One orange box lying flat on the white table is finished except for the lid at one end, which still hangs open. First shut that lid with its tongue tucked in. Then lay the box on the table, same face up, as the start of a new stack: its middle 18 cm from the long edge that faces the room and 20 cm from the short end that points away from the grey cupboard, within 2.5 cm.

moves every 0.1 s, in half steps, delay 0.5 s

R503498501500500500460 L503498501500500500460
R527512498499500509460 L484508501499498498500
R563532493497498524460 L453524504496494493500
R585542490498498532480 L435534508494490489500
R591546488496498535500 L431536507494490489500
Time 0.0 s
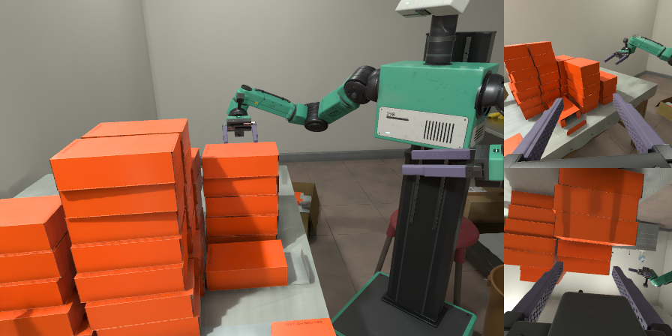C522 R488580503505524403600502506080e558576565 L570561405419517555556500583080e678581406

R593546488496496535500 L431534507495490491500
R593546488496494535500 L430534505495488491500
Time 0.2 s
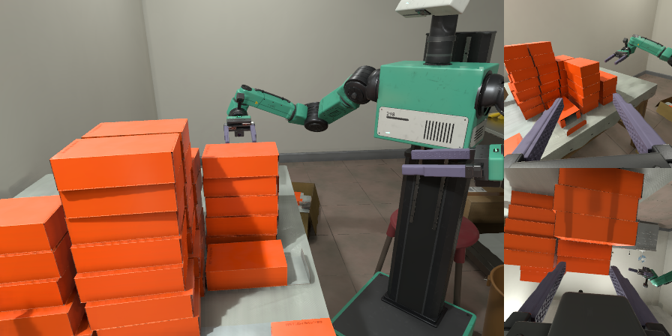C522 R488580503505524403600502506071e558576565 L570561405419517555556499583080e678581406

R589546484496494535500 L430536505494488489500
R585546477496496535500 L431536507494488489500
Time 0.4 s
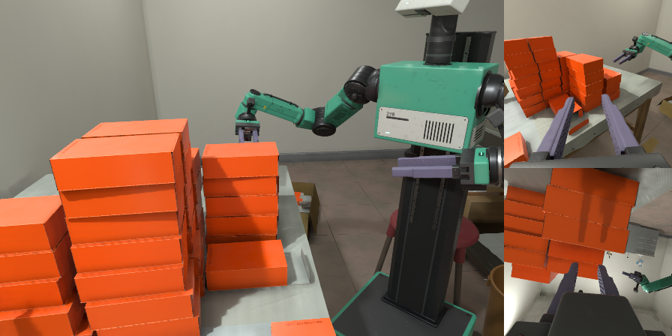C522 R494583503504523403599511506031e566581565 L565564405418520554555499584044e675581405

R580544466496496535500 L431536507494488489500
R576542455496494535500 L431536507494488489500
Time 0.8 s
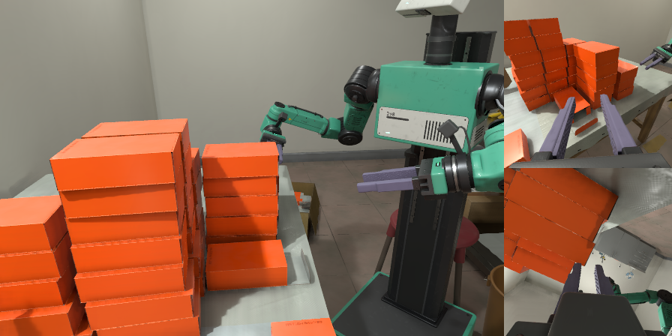C522 R514594500499520402593537507021e589589560 L549572406417528547549498587040e665581401

R551532421496496535500e545488465 L431536507494488489500
R545530417498496532500e533484485 L431536507494488489500
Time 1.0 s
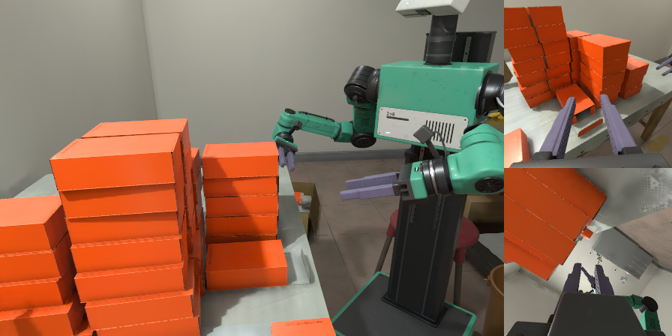C522 R523599498497519402587549507021e599590556 L541576407416533544546497589040e659582401

R540528414498496532500e522486497 L432536509493488490500
R537526413498496532500e510490505 L432536509493488490500
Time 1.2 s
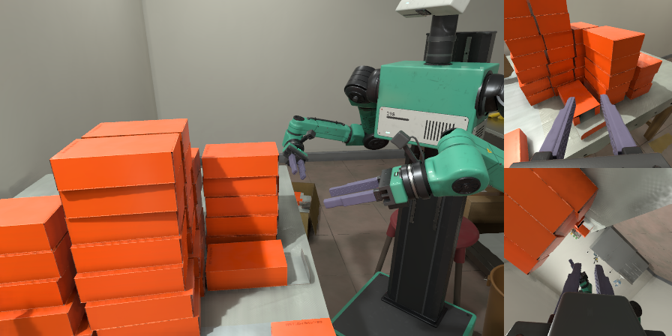C522 R533605492496516401578563507021e608591550 L531581407416538539541497591040e652582401

R537528411498498532500e504494505 L435536508494490489500
R539528410499498532500e497500505 L442538508495490491500
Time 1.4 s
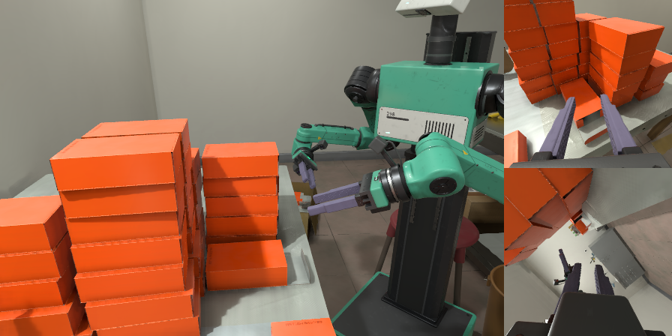C522 R540609484495513401568573506021e615590544 L523585407417543535537496593040e645582402

R539528412499498532500e492508496 L449538510495488491500e445500547
R539528412498498532500e486514494 L457538509495490491500e447506557
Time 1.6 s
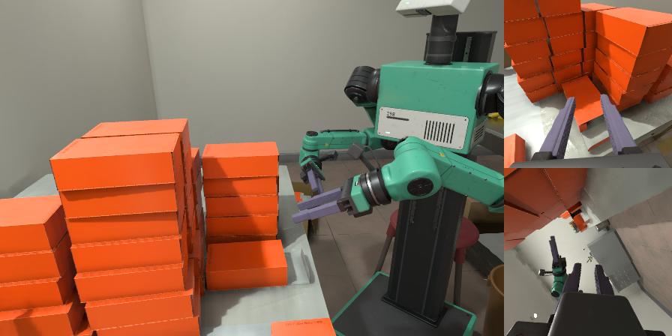C522 R544612474495511401559581505021e619588542 L516590408417547531534496594040e637582403

R539528412497496530500e481520487 L464540511495490491500e451502557
R539528412499496530500e476524484 L466542513495490491500e456496554
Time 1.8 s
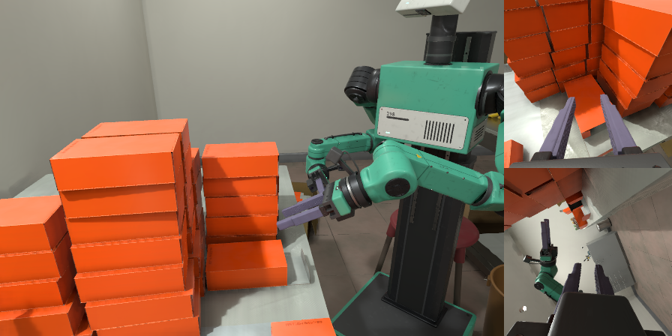C522 R547615467495509401551586505021e620587542 L510593408418550528531497595040e630581405

R539528410499498532500e474524479 L466544513495490491500
R539528410499498532500e469528474 L468542512495490491500
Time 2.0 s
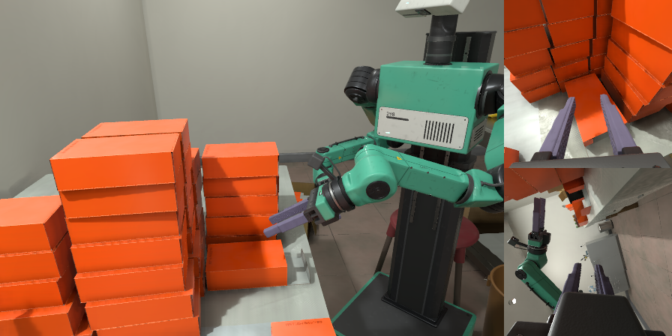C522 R553618454494506400537593504021e620587542 L501598409419554524527498596040e623579408

R530522436499498523500e476520478 L480530509496492493500
R515510474501498510500 L493512504497496497500
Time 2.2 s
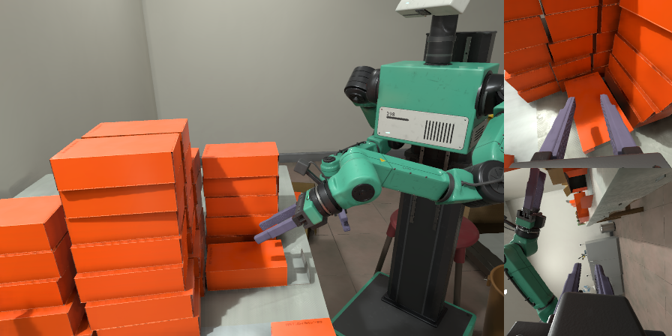C522 R557622444494503400525597502021e619589541 L497603410421557521524498597040e617579414

hold
hold
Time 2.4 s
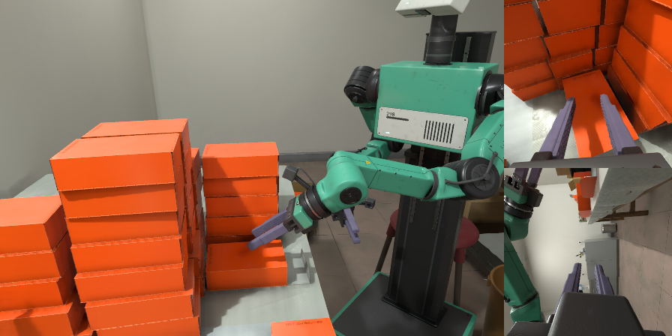C522 R560624437495502400517599501021e616592539 L494606411422560518521498598040e612579420

hold
hold
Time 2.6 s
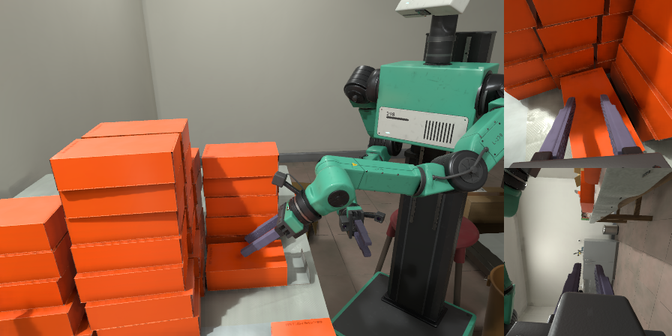C522 R565627425496499400502600499021e613595536 L489612413424563514517499598040e607576423

L499506503
L499514503
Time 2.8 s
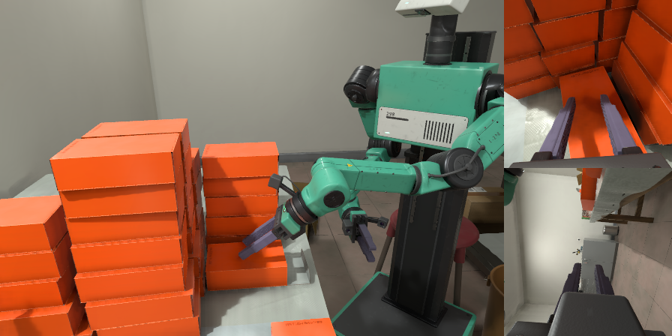C522 R566628423496499400500600499021e612595534 L489613412424564513516500599040e606575425

L499516503
L501514502
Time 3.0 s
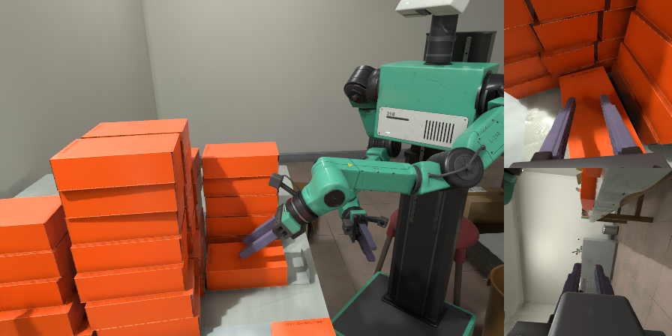C522 R566628424496500400500600500021e612595535 L489613413424564512516500599040e606575425

L513508500498500494500
L532506501498500486500
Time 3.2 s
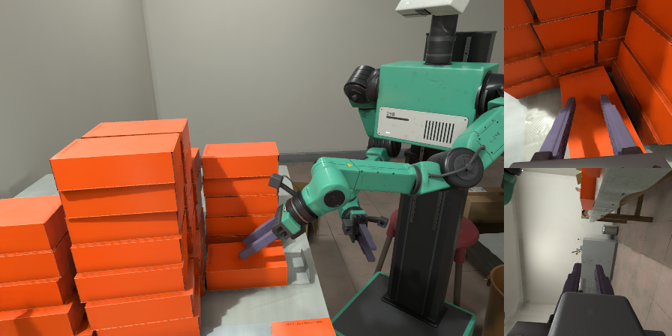C522 R566628424496500400500600500021e612595535 L489613413424564512516500599040e606575425

L550506499495500478500
L566506498493500473500
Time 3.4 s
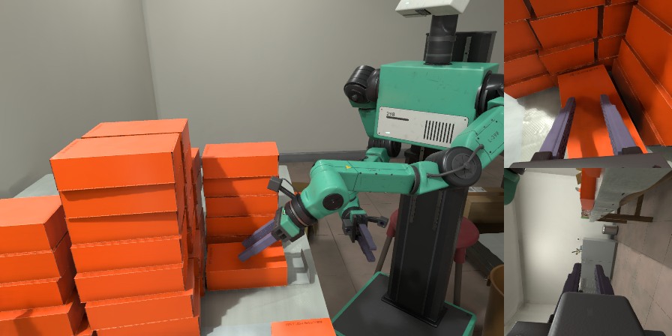C522 R566628424496500400500600500021e612596535 L488615413424564512516500599040e605574425

L575508497494500468500e518520492
L575508497494500466500e509516508
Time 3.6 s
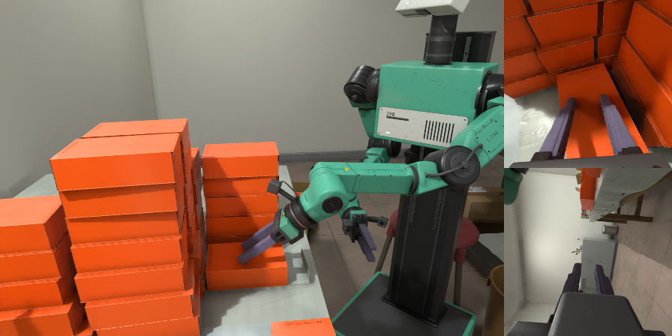C522 R566628424496500400500600500021e612595535 L488616413424564512516500599040e605574426

L575508497494500466500e504514513
L575508497494500466500
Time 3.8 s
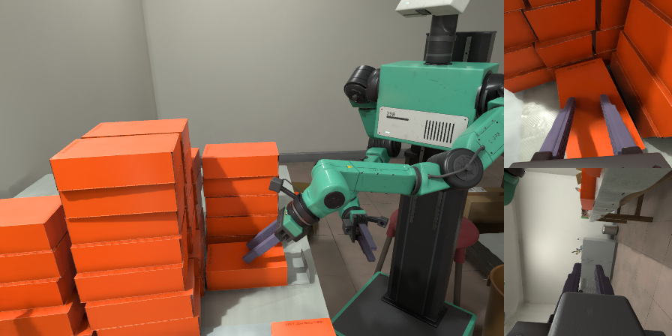C522 R566628424496500400500600500021e612595535 L492616413429569512516500599040e606576425

L572508496494500466500
L568508495495500470500e501504504
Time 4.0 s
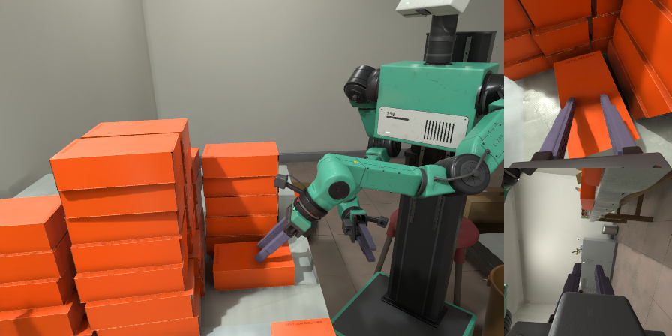C522 R566628424496500400500600500021e612596535 L499616413436576510516501599040e609578423

L543506497498500480500
L517506501
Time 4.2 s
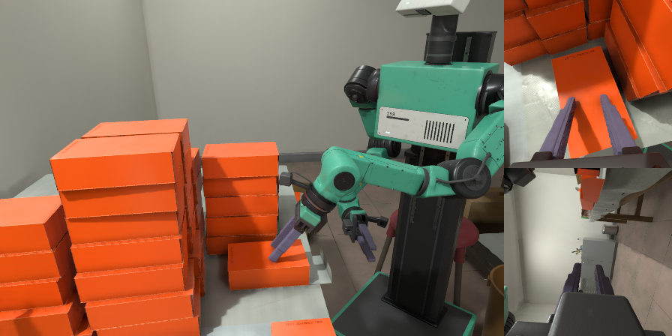C522 R566628424496500400500600500021e612596535 L507617413446583508516501599040e610580424

L506506500
hold
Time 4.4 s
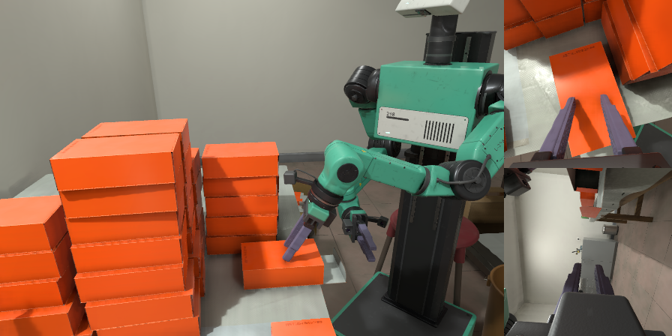C522 R566628424496500400500600500021e612596535 L515617413456589507516501599040e611582425

L504504501
L498492501
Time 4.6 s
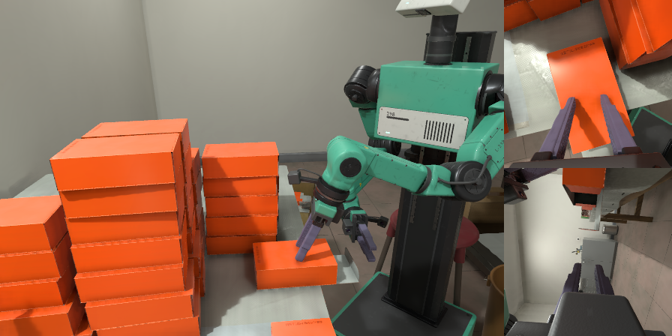C522 R566628424496500400500600500021e612596535 L521617413464593506516500599040e612582425

L488482502500502500500
L465484503501506508500
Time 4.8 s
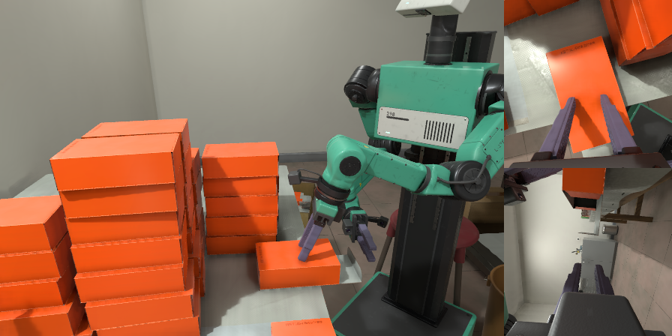C522 R566628424496500400500600500021e612596535 L522617413466594506516500599040e611582425

L447498506502508512500
L462512506502506508500
L486518502501504504500
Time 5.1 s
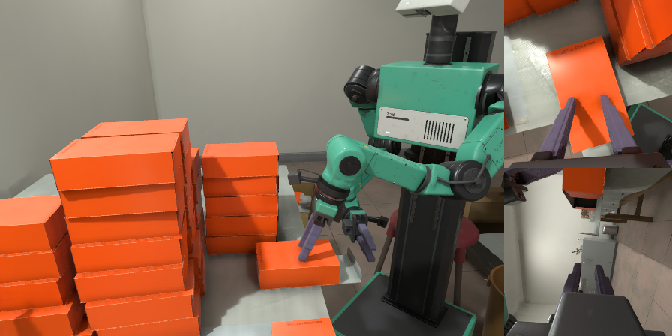C522 R566628424496500400500600500021e612596535 L522617413466594506516500599040e611582425

L500510500
R502500499 L506508500
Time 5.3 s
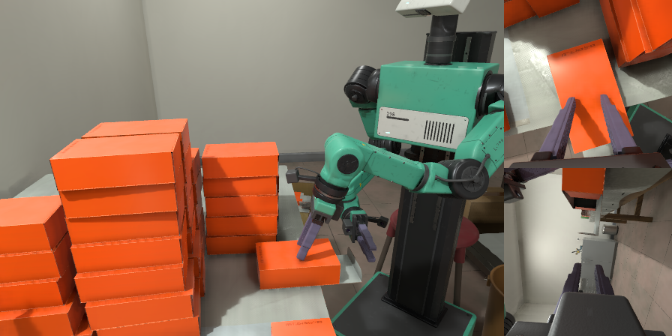C522 R566628424496500400500600500021e612596535 L520616413466594506517500599040e610580425

L515508500
L525508498
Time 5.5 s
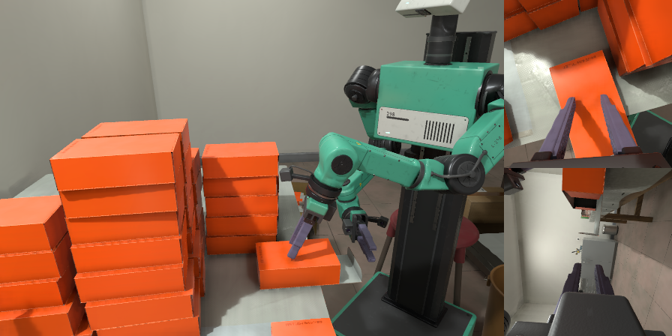C522 R566628424496500400500600500021e612596535 L514616413462592508520500598040e607577426

L531508499
L531508499
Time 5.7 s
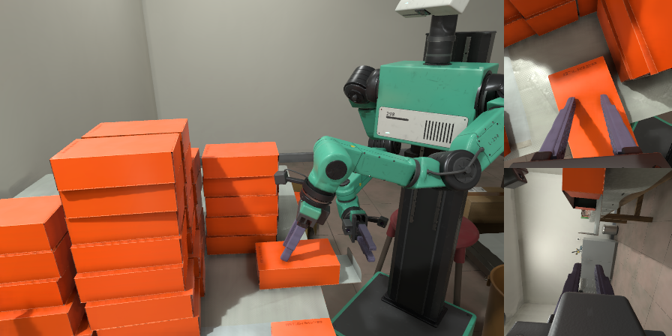C522 R566628424496500400500600500021e612596535 L512617414461592509522500598040e606576426

L521508500
hold
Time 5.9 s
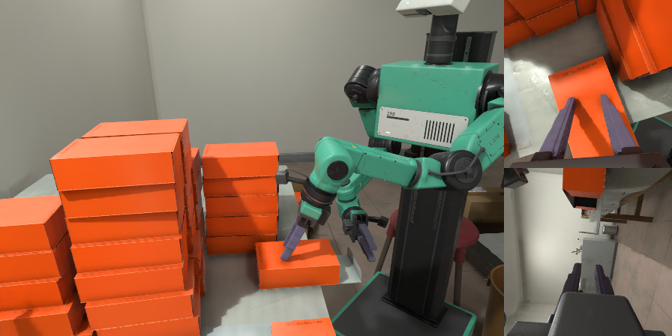C522 R566628424496500400500600500021e612596535 L512617414460591509522500598040e606576426

hold
R492502473500496500500
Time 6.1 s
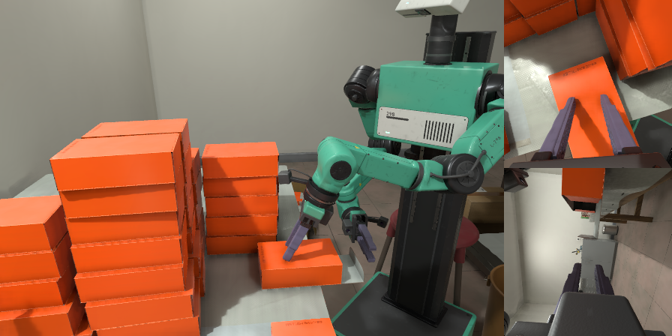C522 R566628424496500400500600500021e612596535 L514617414460591509522500598040e608579426

R483504447501490502500
R479504446501490502500
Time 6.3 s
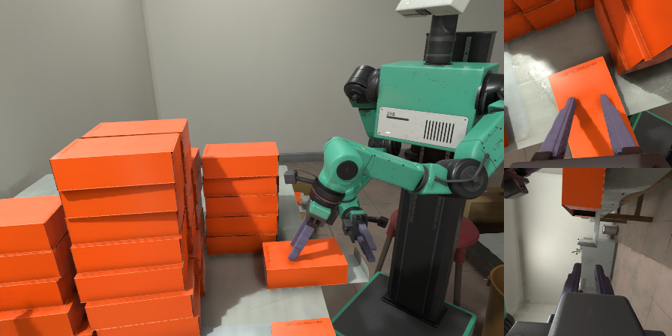C522 R566628424496500400500600500021e612596535 L517617414460591509522500598040e611581426

R477502459500492500500 L504508499
R478500476
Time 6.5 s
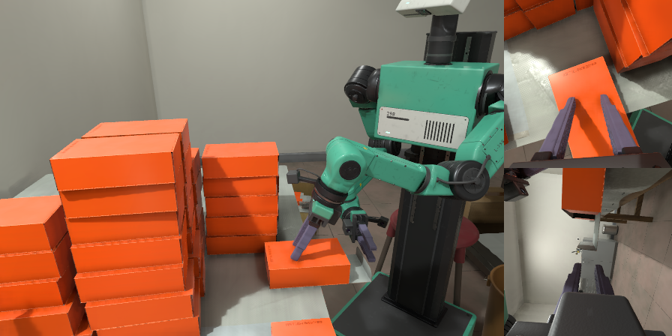C522 R566628424496500400500600500021e612596535 L518617414460591509522500598040e611582426

R479498492501498497500
R483488499501500491500
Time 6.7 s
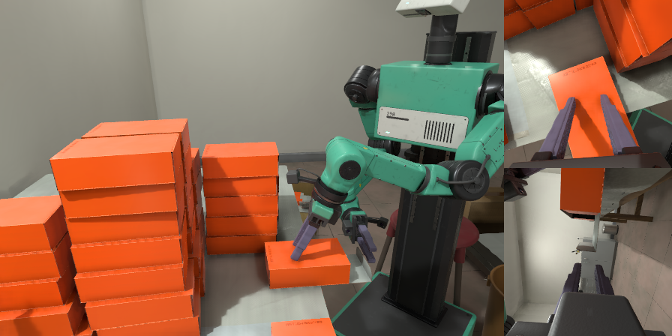C522 R566628421497500400500600500021e610597533 L518617414460591509522500598040e611582426

R485480500502500485500
R487478500502500479500
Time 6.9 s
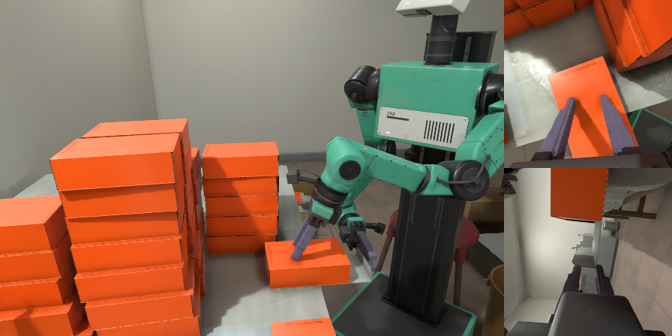C522 R563629415502500400499600500021e605600528 L518617414460591509522500598040e611582426

R485478500500500475500
R484480501500500473500
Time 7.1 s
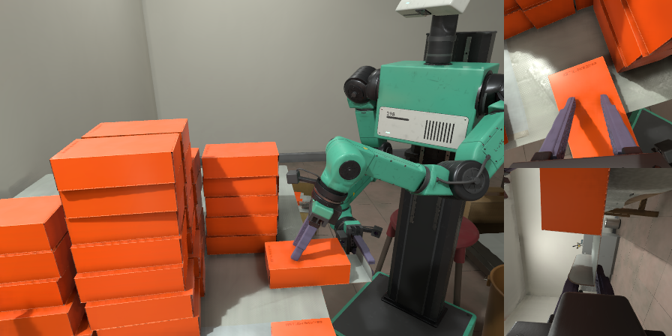C522 R561629412504499400500600499021e602602526 L518617414460591509522500598040e611582426

R481482500500500473500
R481484500500500475500
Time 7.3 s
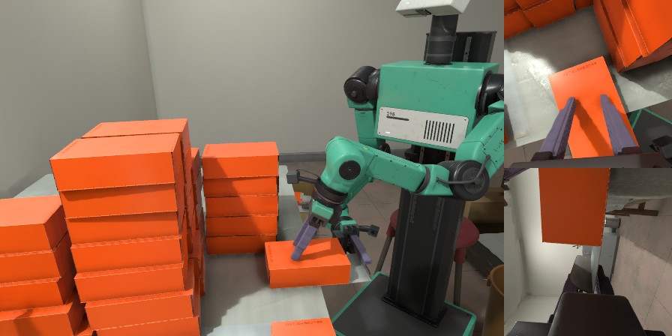C522 R559628411504500400503600500022e600602526 L518617414460591509522500598040e611582426

R481486500501500477500
R483490499500500479500
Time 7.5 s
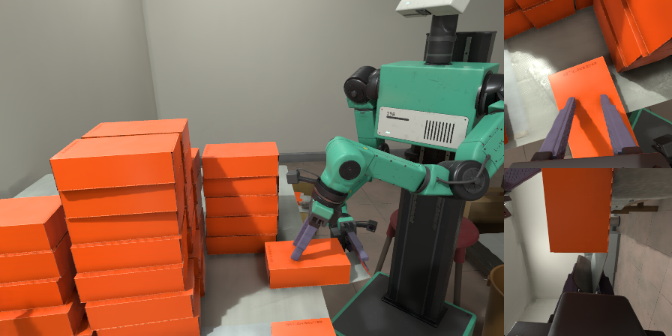C522 R557626411504500400511599501021e600602526 L518617414460591509522500598040e611582426

R487492500499500484500
R492494501499500504500
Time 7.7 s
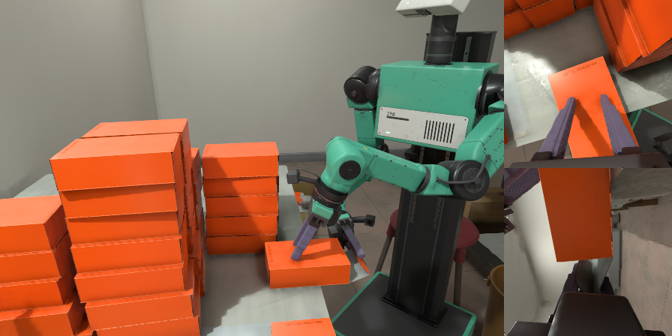C522 R555624411504500400521598501022e599602526 L518617414460591509522500598040e611582426

R496496499500500527497
R498494501501500535500
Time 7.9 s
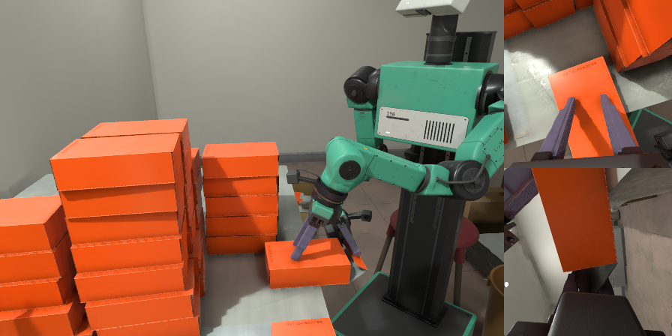C522 R553622411504500400531595501022e598603526 L518617414460591509522500598040e611582426

R498492501499500536500
R496492499499500536500
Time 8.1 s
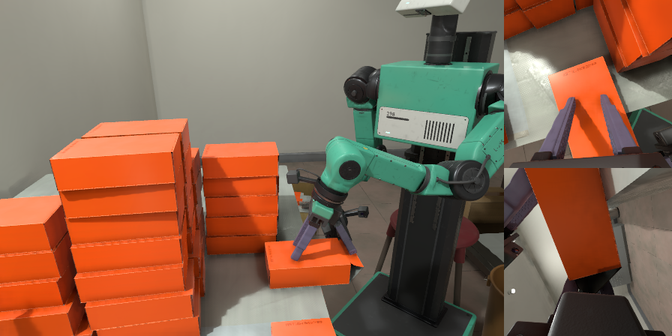C522 R552621411504500400537593502022e597603525 L518617414460591509522500598040e611582426

R491490499500502534500
R491490499499500523500
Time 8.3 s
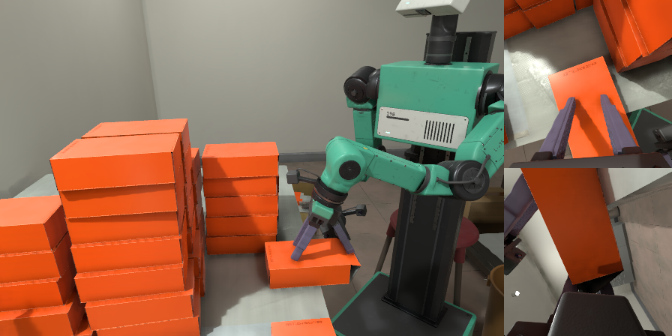C522 R550620411504500400539592501022e596603525 L518617414460591509522500598040e611582426

R494494500499500511503
R492494501500500506500
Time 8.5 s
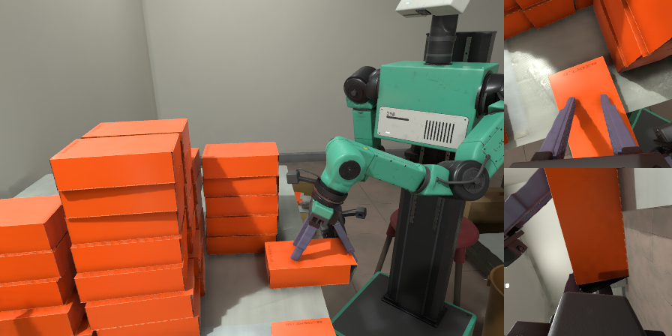C522 R550620411504500400526597501019e596603525 L518617414460591509522500598040e611582426

R494494500499500504500
hold
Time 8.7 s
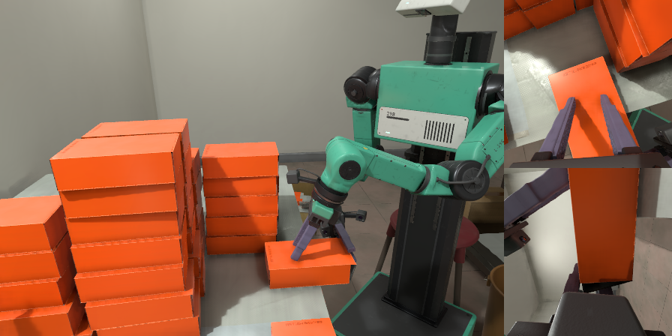C522 R550619411504500400513599501019e595603526 L518617414460591509522500598040e611582426

R496496499501500502500
hold
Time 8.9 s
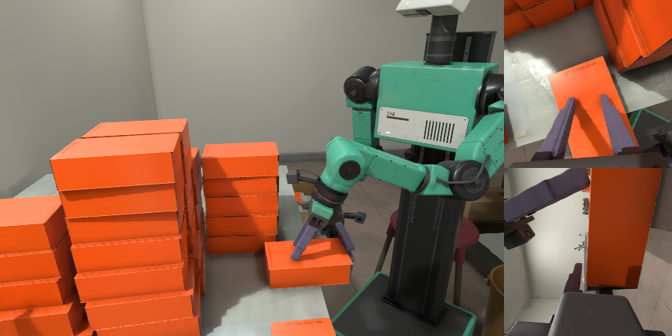C522 R549618411504500400503600500019e594603526 L518617414460591509522500598040e611582426

hold
hold
